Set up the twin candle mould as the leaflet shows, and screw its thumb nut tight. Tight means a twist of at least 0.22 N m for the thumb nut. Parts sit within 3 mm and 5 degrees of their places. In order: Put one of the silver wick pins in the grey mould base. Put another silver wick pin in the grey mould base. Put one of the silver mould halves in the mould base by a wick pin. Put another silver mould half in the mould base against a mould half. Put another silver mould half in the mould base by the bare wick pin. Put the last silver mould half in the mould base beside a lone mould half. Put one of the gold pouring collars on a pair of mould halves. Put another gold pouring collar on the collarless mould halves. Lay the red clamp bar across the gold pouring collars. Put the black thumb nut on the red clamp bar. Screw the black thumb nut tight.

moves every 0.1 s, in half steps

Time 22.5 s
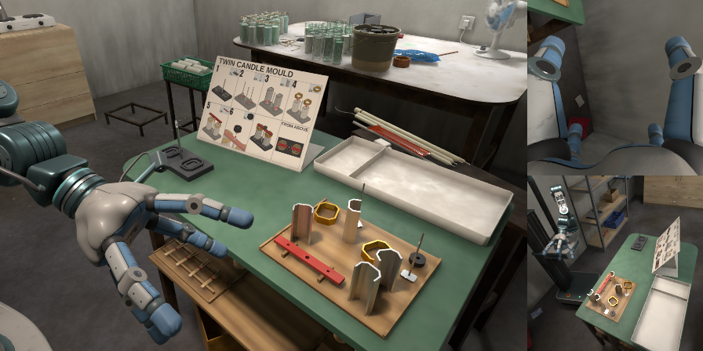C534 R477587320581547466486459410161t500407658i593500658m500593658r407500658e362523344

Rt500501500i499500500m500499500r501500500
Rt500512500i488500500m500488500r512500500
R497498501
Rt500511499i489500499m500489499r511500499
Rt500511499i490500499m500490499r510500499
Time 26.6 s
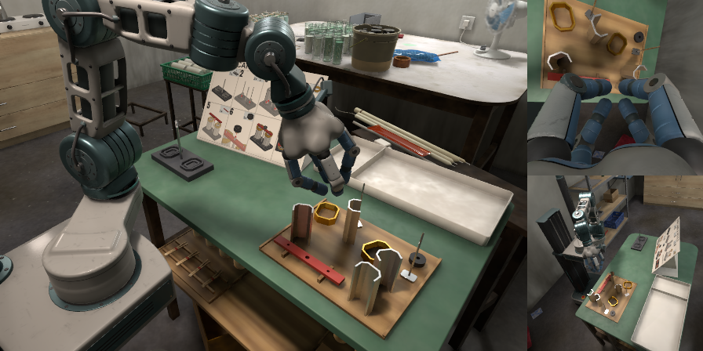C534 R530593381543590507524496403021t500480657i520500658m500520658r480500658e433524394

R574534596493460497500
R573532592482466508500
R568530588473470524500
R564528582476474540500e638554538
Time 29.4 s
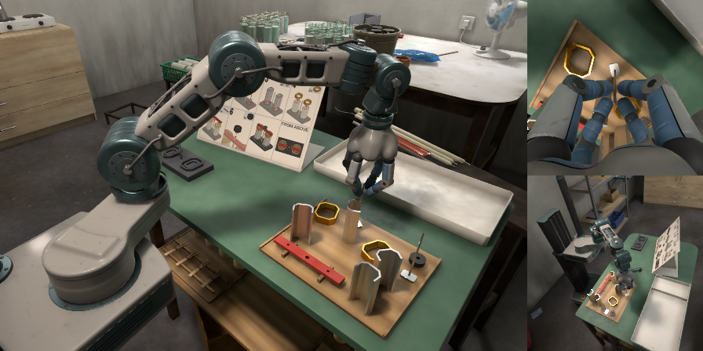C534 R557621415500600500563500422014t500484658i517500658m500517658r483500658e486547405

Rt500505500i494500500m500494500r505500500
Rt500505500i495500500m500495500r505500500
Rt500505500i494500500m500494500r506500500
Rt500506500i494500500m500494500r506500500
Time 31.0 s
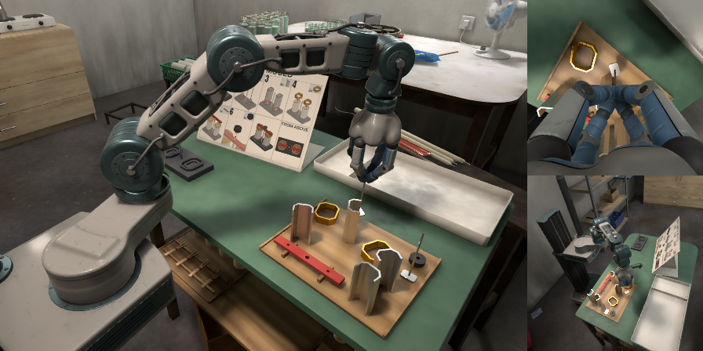C534 R557612415500600500563500422000t500492657i508500657m500509658r491500658e485545404

hold
hold
R489492506500494500500
R473484515500486500500
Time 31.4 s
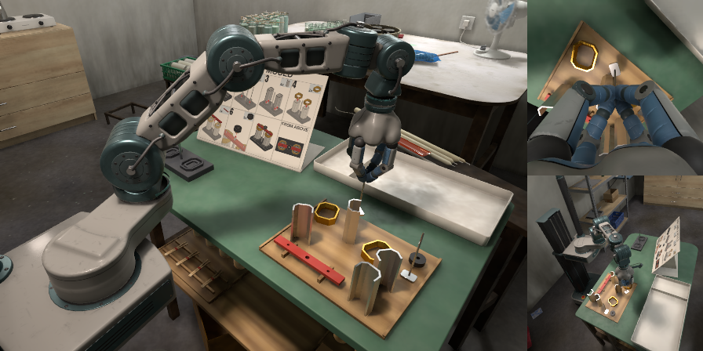C534 R556612415500600500564500423000t500492657i508500657m500509658r491500658e484544405

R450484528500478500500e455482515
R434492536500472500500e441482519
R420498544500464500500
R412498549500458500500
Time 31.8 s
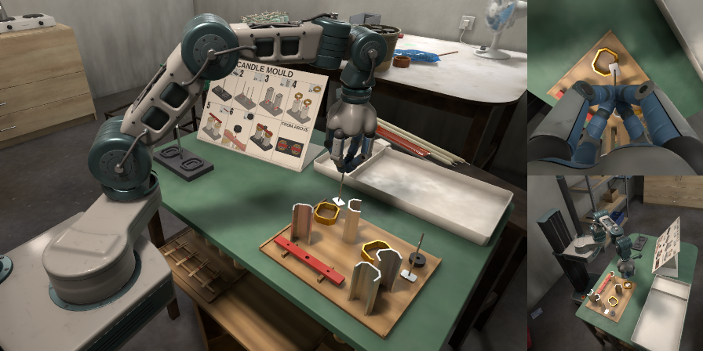C534 R543610422501600500578500438000t500492657i508500657m500509658r491500658e472540408

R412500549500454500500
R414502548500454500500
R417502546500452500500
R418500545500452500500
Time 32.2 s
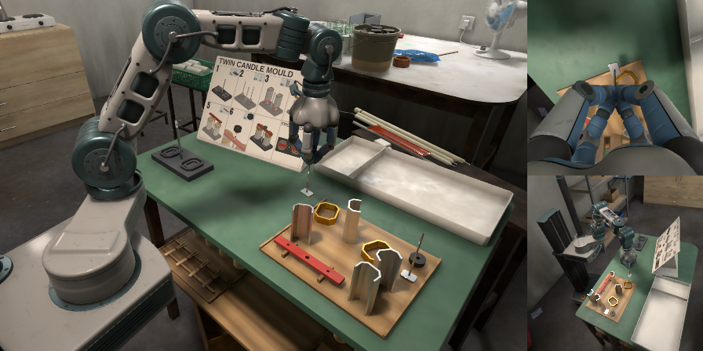C534 R525610433501600501595499468000t500492657i508500657m500509658r491500658e456534411

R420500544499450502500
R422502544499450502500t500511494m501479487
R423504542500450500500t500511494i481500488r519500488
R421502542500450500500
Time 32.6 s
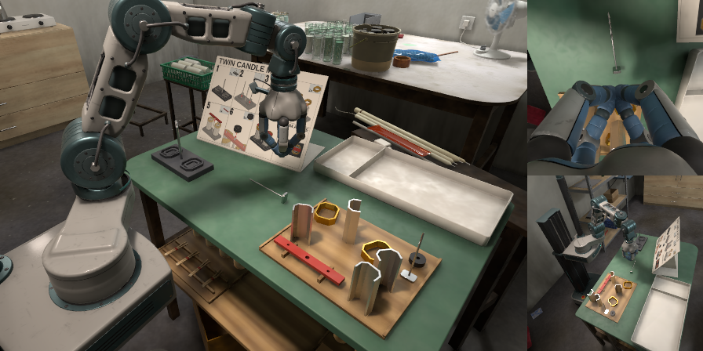C534 R508611442501600501600499504000t500493657i509500658m500509657r491500658e443530412

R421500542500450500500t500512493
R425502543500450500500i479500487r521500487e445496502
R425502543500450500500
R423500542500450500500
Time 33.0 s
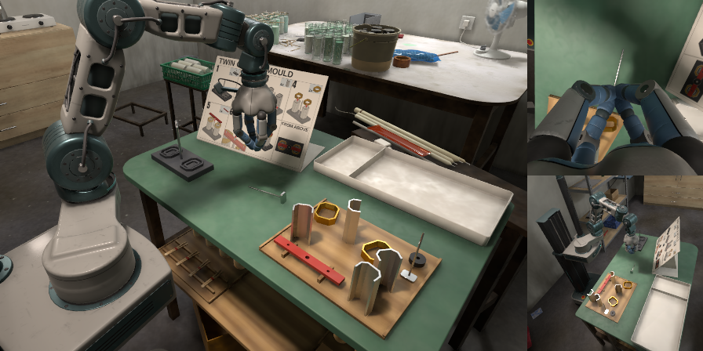C534 R491611451501600502591498540000t500492657i510500658m500510658r490500658e431529412

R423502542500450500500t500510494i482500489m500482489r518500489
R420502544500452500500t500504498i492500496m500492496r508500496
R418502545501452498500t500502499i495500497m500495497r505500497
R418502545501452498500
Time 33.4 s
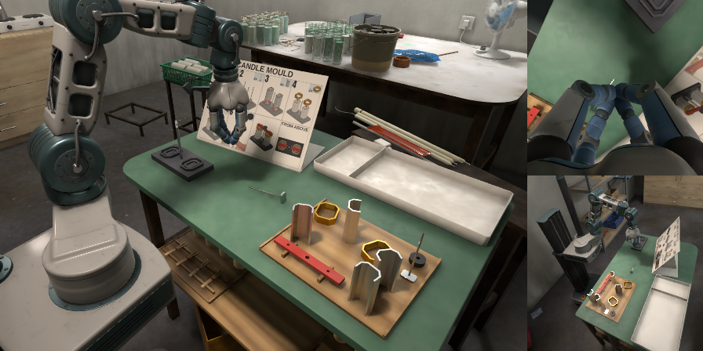C534 R474611460502600502571497570000t500491657i512500659m500510658r488500659e421527412

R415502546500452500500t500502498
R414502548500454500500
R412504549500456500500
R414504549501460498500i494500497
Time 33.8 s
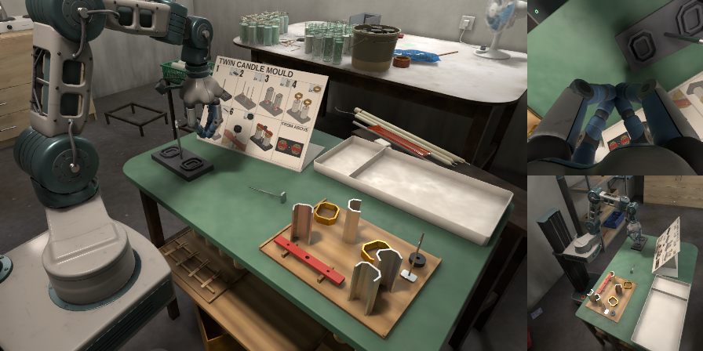C534 R456612470502600503543497590001t500490657i512500658m500510658r488500659e413527412

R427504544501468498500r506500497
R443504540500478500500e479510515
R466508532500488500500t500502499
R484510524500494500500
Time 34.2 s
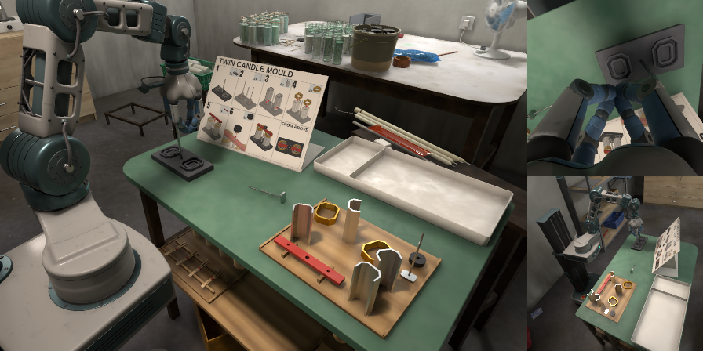C534 R443613478502600503527497596001t500490657i512500658m500510658r488500659e409528415

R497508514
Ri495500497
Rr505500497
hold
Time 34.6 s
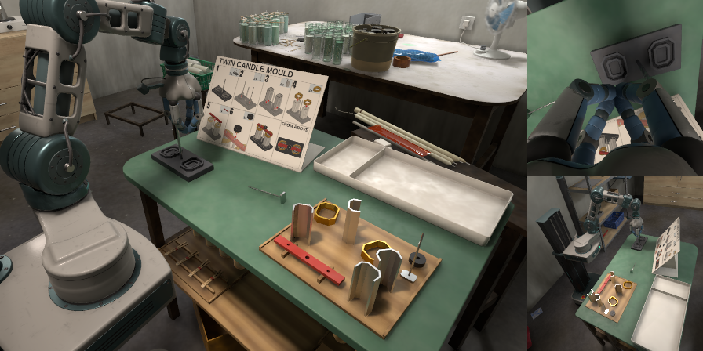C534 R443614480502600503526497597001t500490657i512500658m500510658r488500659e409529417

Rm500495497
R500500500t500497501i501500500m500499499r499500500
Rt500482505i524500506m500521506r470500508
Rt500452508i574500504m500543508r429500504
Rt500430503i595500489m500568503r407500489
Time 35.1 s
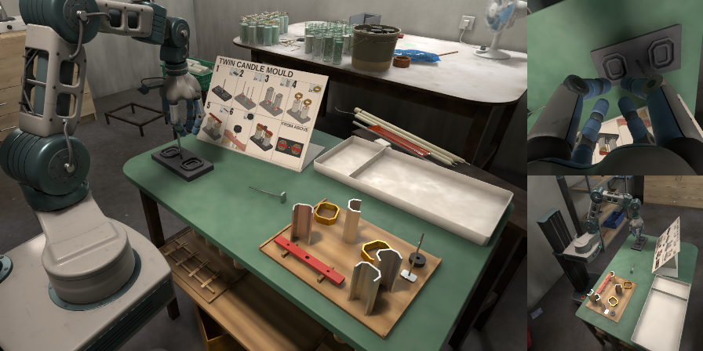C534 R443614480502600503526497597039t500470663i537500666m500528663r461500666e409529417

Rt500437495i580500479m500565495r414500471
Ri545500478r454500478
Rt500484494i520500486m500523493r481500487
Ri508500494r493500494
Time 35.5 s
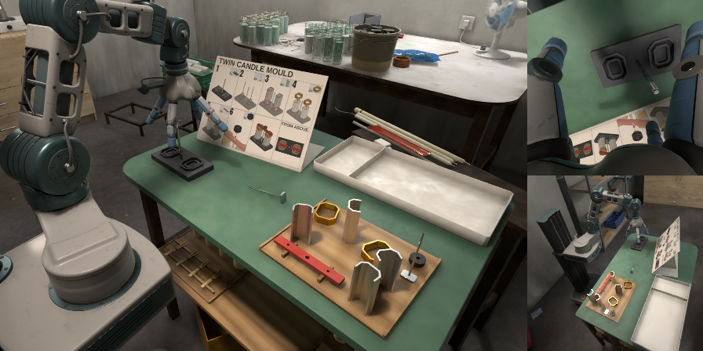C534 R443614480502600503526497597161t500408658i615500646m500590659r382500644e409529417

Ri507500494r494500494
R508498497502500501500t500511500i507500494m500490499
R520494488506502500500t500512500
R537498478516506498500t500512500m500489500
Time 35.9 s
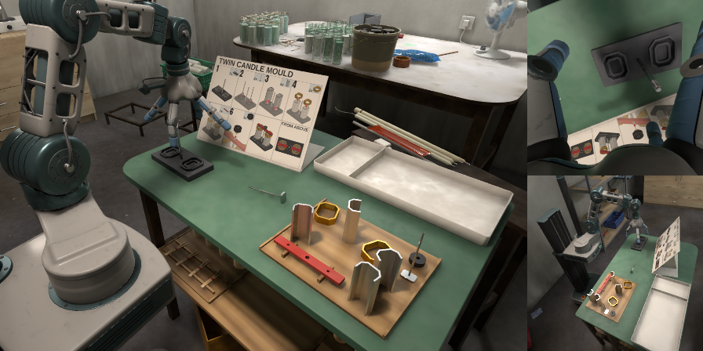C534 R444614479502600505526495596151t500415658i623500639m500585658r377500639e410528415

R551508469528508494500t500511500i501500499m500490500
R561518462539510490500t500512500m500489500
R567524456546512486500t500511500m500489500
R573528452543516485500t500511500m500490500
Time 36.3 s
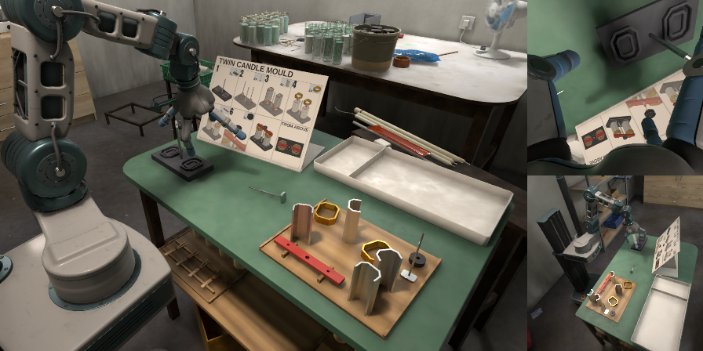C534 R457617473510595530531469590125t500429658i624500638m500573658r376500639e408525404

R584532447529518488500t500511500m500489500
R592536446514520493500t500511500m500489500
R597538446503522497500t500511500m500489500
R592536448488520504500t500512500m500489500
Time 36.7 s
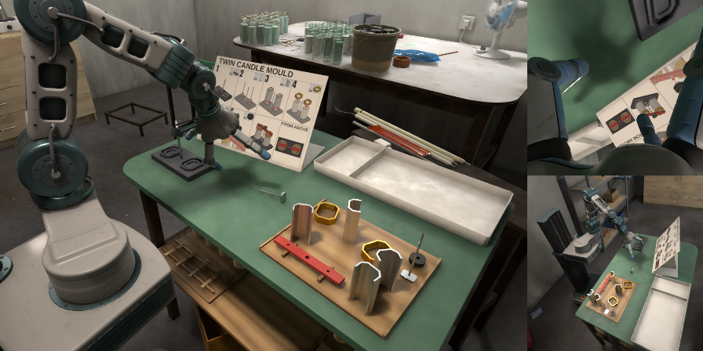C534 R476624462520589540541455579099t500443658i624500638m500561658r376500639e414525402

R587532455471518514500t500512500m500489500
R580530461459516522500t500512500m500488500
R574530465455514527500t500513500m500488500e597542558
R566528468462512526500t500513500m500487500e595546553
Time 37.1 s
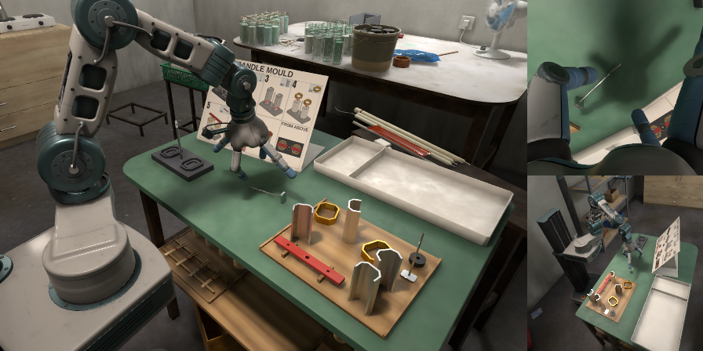C534 R493631452510599513555483582070t500458658i624500638m500548658r376500639e433530412

R556530473473508519500t500513500m500487500e585538540
R546530477485506511500t500513499m500487499
R527528485t500513499m500486499
R509518493t500506500m500487500
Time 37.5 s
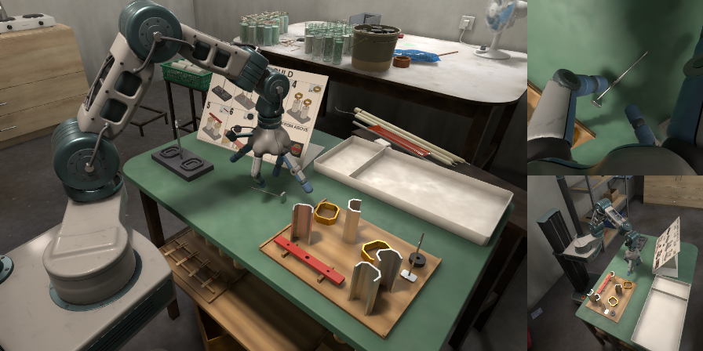C534 R502637447500600500560500580038t500475657i624500638m500532658r376500638e447537417

R501508498500500500500t500504500m500488500
Rt500503499i499500501m500497499
Rt500509497i497500503m500492496r502500502
Rt500502499i499500500m500496498r500500499
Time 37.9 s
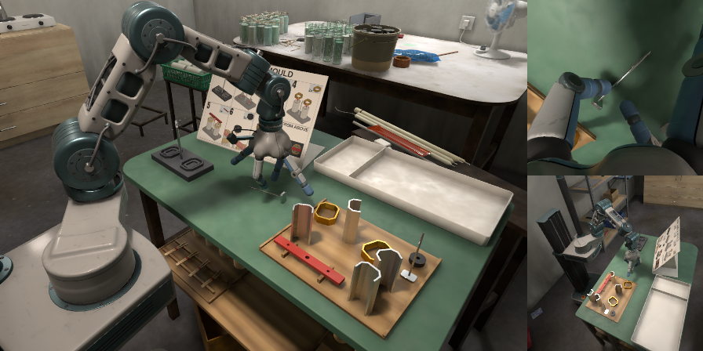C534 R502638447500600500560500580022t500481656i623500639m500522656r377500639e447537418

R500500500t500504498i498500501m500490496r502500502
R502508501t500504498i495500504m500488496r506500505
R502518501t500503498i493500506m500492497r507500506
R502528501t500495503i503500497m500506504r497500497
